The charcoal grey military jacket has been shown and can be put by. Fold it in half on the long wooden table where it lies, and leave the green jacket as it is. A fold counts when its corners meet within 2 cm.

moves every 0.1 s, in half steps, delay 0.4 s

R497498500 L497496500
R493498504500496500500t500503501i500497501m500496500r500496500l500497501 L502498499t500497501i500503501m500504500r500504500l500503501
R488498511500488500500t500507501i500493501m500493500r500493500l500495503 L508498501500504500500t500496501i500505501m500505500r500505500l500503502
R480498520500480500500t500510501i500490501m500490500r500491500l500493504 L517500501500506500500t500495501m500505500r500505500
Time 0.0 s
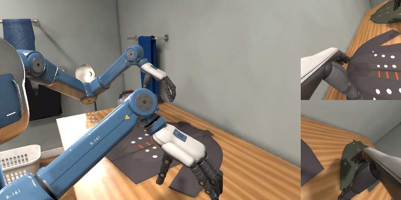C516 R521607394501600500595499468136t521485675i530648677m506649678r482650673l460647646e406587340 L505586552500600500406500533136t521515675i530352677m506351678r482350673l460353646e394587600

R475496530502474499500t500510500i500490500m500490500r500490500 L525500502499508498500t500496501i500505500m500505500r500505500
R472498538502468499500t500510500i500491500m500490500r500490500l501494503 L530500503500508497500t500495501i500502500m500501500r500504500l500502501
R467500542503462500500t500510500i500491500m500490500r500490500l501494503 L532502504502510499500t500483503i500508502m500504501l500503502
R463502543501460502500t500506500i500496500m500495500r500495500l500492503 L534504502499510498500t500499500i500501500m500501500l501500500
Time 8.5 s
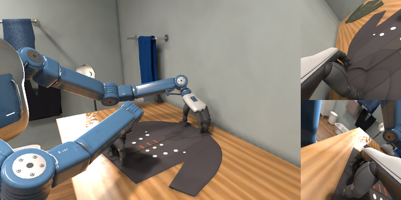C516 R454636485500600501442499582083t521509676i530612678m506613678r483601673l462622656e420580369 L557635557502600498442502582112t522507676i530376678m506369677r483384672l461377655e434584575

R500512494i500494500m500495500r500495500 Lr500505500l500505500
Rm500495500r500495500 L493516501500500500500i500505500m499505500r500505500l500505500
R500514494501500502500i500494500m500495500r500495500 Lr500505500l500505500
R499514496503500503500i500494500m500495500r500495500 Li500505500m500505501r500505500l500505500
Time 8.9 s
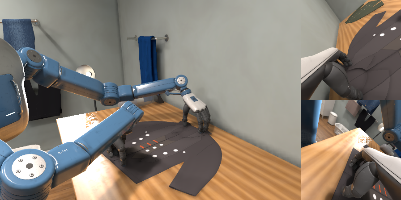C516 R454636485500600502442499582080t521508676i529608678m506610678r483595673l462622656e420581369 L557635557502600498442502582109t522507676i530380678m506372678r483391672l461384655e434584575

Ri500494500m500495500r499495500 L496518501i500505500m500505501r500505500l500505500
R500514494i500493500m500494500r499495500 Lr500505500l500505500
Ri500493500m500494500r500495500 L496516501i500505500m500505500r500505500l500505500
R499512496i501492500m500494500r500494500 L494516502497500500500m500505500r500505500l500505500
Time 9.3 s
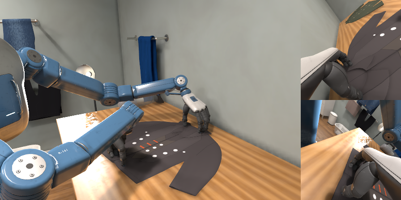C516 R454636485500600502442498582076t521509676i529604678m506606678r483588673l462622656e420581369 L557635557502600499442502581106t521506676i529382678m506375677r483398672l461391655e433585575

Ri501492499m500494499r500494500l500506498 Li500505500m500505500r500505500l500505500
R499514496i500491499m500494499r500494500 Lm500505500r500505500l500505500
Ri500497499m500494500r500494500 Li500505500m500505500r500505500l500505500
Rm500495500r500494499 Lm500505500r500505500l500505500
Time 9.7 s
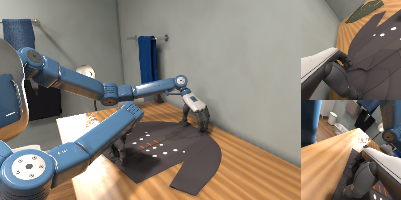C516 R454636485499600502442498582070t521509676i529599679m505601678r482582673l461622656e419581369 L557635557502600498442502581105t522506676i529384678m506376678r483404672l461397655e434585575

Rm500495500 Li500505500m500505500r500505500l500505500
R499512496t500508501i500499500m500499500r500508500 L496516501496500498500i500505500m500505500r500505500l500505500
Rt501522499i500492498m500496498r500516500 Li500505500m500505500r500505500l501505500
R499514496t502537497i499485496m501491497l501503499 L494516502i500505500m500505500r500505500l501505500
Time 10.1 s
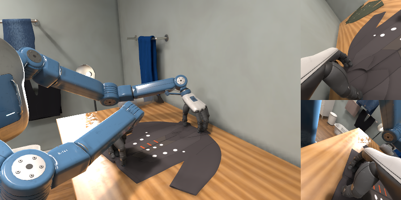C516 R454636485499600502443498582064t521509676i530592678m505595678r482575673l461624656e419581369 L557635557502600498442503581102t521506676i529386678m506379678r483411673l461404655e433585575

Rt503546492i499479494m501487496r500505500l500502499 Li500506500m500505500r500505500l500505500
R496512498t504538492i499482495m501486497r500497500 Lm500505500r500505500l500505500
Rt503525493i500486496m500487497r500492500 Li500506500m500505500r500505500l500505500
Rt503521494i500485496m500488498r500492500 Li500507500m500505500r500505500l500505500
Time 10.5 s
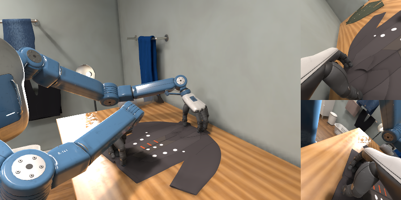C516 R454636485500600502443498582058t521513676i530591678m505593678r483580672l461624656e419581368 L557635557502600497442504581100t521506676i529389678m506382678r483417673l461411655e433585575

R496512498t503522493i499485495m500488497r500492500 L496514501i500502499m500505500r500505500l500505500
Rt503523493i499483495m501487497r500493500 Lm500505500r500505500l500505500
Rt504525492i499483494m501487496r500494500 L496516501m500505500l500505500
Rt504526492i499482494m501486496r500495500 Lm500505500l500505500
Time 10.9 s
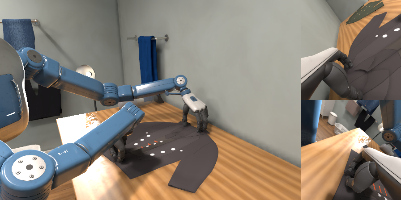C516 R454637485499600502442498582013t521545673i529575675m506582676r483582673l461621657e419581368 L557635557502600497442504581097t521507676i529392679m506385678r483424673l461417655e433585575

Rt503528491i498482493m500486496 Li501500500m500506500
R498516494t503529490i497480492m501485495
Rt504530490i496479492m501485495 L496516501t500490501i500503500m500502499r499481501l498487501
Rt504531490m501485495 Lt500474502i499510499m500506498r500466500l500467500
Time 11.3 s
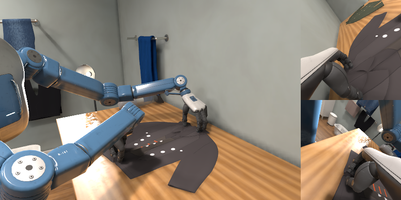C516 R454636485499600503442497582009t521545674i530572676m506578677r483573673l461621657e419581369 L556635557502600497442503581094t521506676i529392678m506388678r483430673l461424655e433585575

Rt504532489i496479491 Lt501459500i499518497m500510497
Rt503534488i492483492m501487494 Lt501455499i499520496m500512498r500487499l502484499
R499518493t504534488i494482492m501487494 Lt501460494i500520495m500514498r500501500l501500499
Ri501480491 L499516496t501465491i500523495m500519498r500507500l501507500
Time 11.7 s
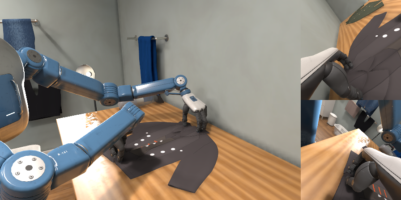C516 R454636486499600504442496581006t521545674i532570678m506574678r483570673l461621657e419582369 L556635557502600497442503581092t522505676i530393678m506390678r482426673l460424656e433585575

Rt506534488 Lt501472492i500519497m500518498r500510500l500510500
Lt501479494i499516497m500515498r500511500l500511500
L496514501499500498500t501478494i499516497m500515498r500511500l500510500
Rt507534488 Lt501476493i499516496m500514498r500510500l500510500
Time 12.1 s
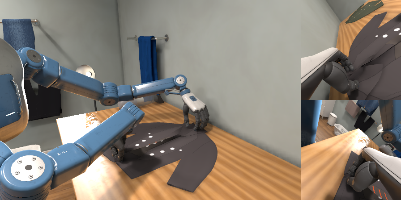C516 R454636485499600504442496581004t519545675i529569678m506572678r483570673l461621657e419581369 L556635558502600498442503581039t523469676i529413674m506403676r482399673l461396655e433584576

R499518493 L496516501t501475493i500517495m500515497r500510500l500510500
Lt501472491i499519493m501517495r500510500l500511500
Lt501471491i499519494m501517495r500511500l500511500
Lt502469490i499518494m501518494
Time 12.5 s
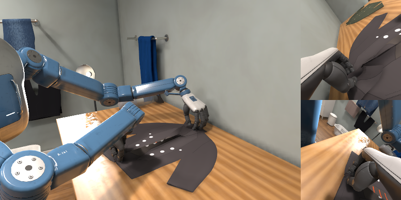C516 R454636485499600504442496581003t518546675i528569678m505571678r483570673l461621657e419581368 L557635557503600496442505582018t523459674i529424675m506415677r482412673l461409655e433585575

Lt501468489i499518494m501519494
R499518496 Lt501466488i498518492m501520493
Lt501464488m501520493
Li501517492
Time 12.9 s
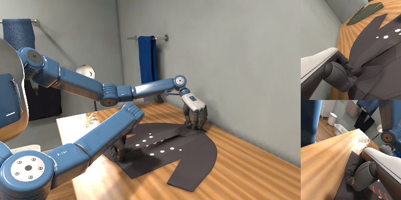C516 R454636485499600504442496581003t518546675i528569678m505572678r483570673l461621657e419582368 L557635557504600495443506582012t524458675i528431676m506419679r482426673l460423655e433585575

Lt501463487m501519492
Lt501463487
hold
L494520502505498506500
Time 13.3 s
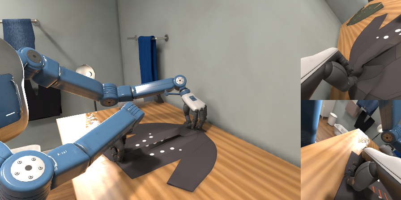C516 R454636485499600504442496581003t518546675i528569678m505571678r483570673l461621657e419581368 L557634557505600495443507582009t525459676i529434676m506422680r482430673l460427655e433585575

L496520501508498509500
L496518501t501463486
L495516504
L494514505503500503500
hold
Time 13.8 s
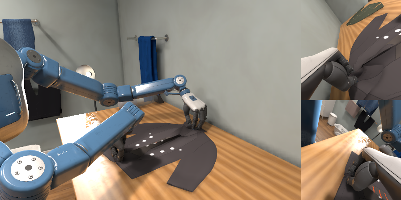C516 R454636485499600504442496581003t518546675i528569678m505571678r483570673l461621657e419581369 L557634557504600496442505582009t524458676i527433677m506422681r482430673l460427655e433585576

hold
L495512504
hold
hold
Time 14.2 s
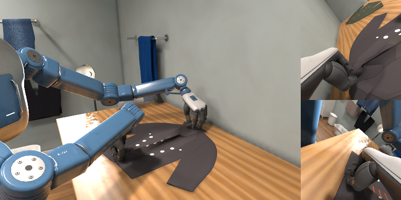C516 R454636485499600504442496581003t518546675i528569678m505571678r483570673l461621657e419581369 L557634557503600497443504582008t524458676i527433677m506422681r482430673l460427655e434584575

hold
L494512502501498502500
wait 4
L495512504500500503500
hold
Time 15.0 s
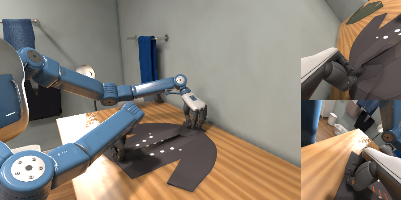C516 R454636485499600504442496581003t518546675i528569678m505571678r483570673l461621657e419581368 L556634557503600497443504582008t524458676i527433677m506423681r482430673l460427655e433585576

L497510503501498502500
L496512501501498502500
hold
hold
hold
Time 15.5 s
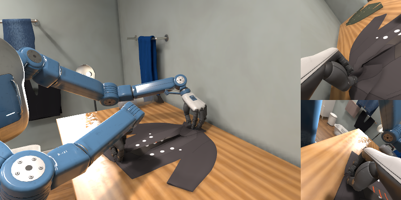C516 R454636485499600504442496581003t518546675i528569678m505571678r483570673l461621657e419581368 L556634557503600496443505582008t524458676i527433677m506423681r482430673l460427655e433585576

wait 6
L497502503t501464487i501517493m501517492r500499500l500499500
L497492503t500477493i502502499m500504495r499489501l498490501
L496488501t498501499i503476503m500486499r499472502l498475502
L497488500t498516501i502464502m500473500r500470501l500472501
L497490500t497524502i503464499m500476500r502482499l502474498
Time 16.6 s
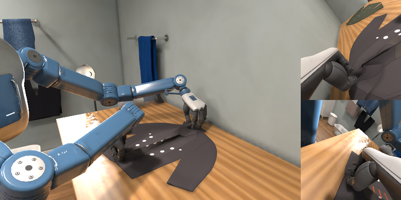C516 R454636485499600504442496581003t518546675i528569678m505571678r483570673l461621657e419581368 L556634557504600496443505582008t524458676i527433677m506423681r482430673l460427655e433585576

Lt499517501m500484498r501489498
Lt500505500i502492499m500492498r500492499
Li500499500l501498500
L496500498501500502500m500498500
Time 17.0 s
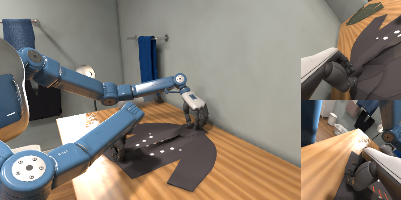C516 R454636485499600503442496581003t518546675i528569678m505571678r483570673l461621657e419581368 L556632557503600496442504582040t522466676i528405679m506404680r482400674l459399657e433584576

hold
hold
hold
hold
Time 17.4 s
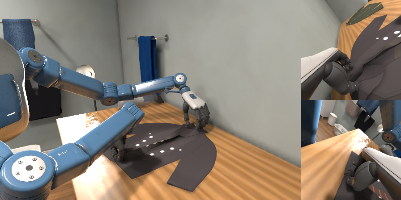C516 R454636485499600504442496581003t518546675i528569678m505571678r483570673l461621657e419581368 L556632558502600497442504582062t521476677i530391678m506392678r482391673l461389655e433584577

hold
L496498498503500500500
hold
hold
L497500500
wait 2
